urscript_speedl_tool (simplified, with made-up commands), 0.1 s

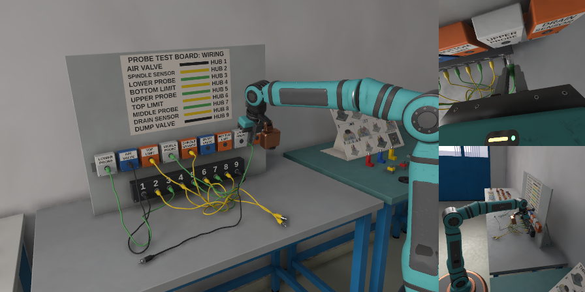R 100 387 1260, -17 93 33, 89 0 45, 13. Base. Camera 582, -2 30 95, 100 5 0

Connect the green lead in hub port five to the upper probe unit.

speedl(in_tool([0.037, -0.001, 0.014, 0.00, 0.00, 0.00]), a=5)
rq_move(255)
set_base([0.000, 0.000, 0.00])
